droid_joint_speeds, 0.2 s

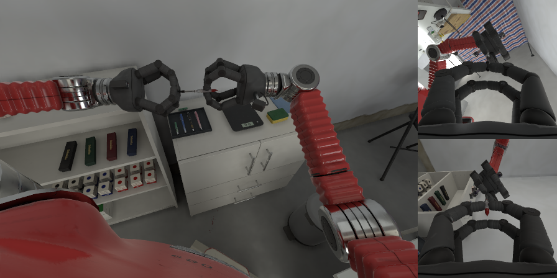R joints 47 -10 -35 72 106 -81 -65, 415 230 1224, -50 87 0, 1 0 100, 2, tips 18 -9 130, 18 9 131, -18 6 129, -18 -6 129. L joints 90 105 -111 132 11 34 -66, 366 259 1237, 50 -87 2, 69 41 59, 0, tips 18 8 130, 18 -8 130, -18 -6 129, -18 6 129. Torso joints 570. Camera 83 36 1490, 56 30 -77, 47 -88 0

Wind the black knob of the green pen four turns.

[0.00, 0.00, 0.00, 0.01, 0.00, 0.00, 0.00, 1.00, 0.000, 0.000, 0.000, 0.000, 0.000, 0.000, 0.000, 0.000, 0.000, 0.000, 0.000, 0.000, 0.67, 0.11, -0.65, 0.04, -0.35, -0.05, -1.74, 1.00, 0.000, 0.000, 0.000, 0.000, 0.000, 0.000, 0.000, 0.000, 0.000, 0.000, 0.000, 0.000, -0.001]
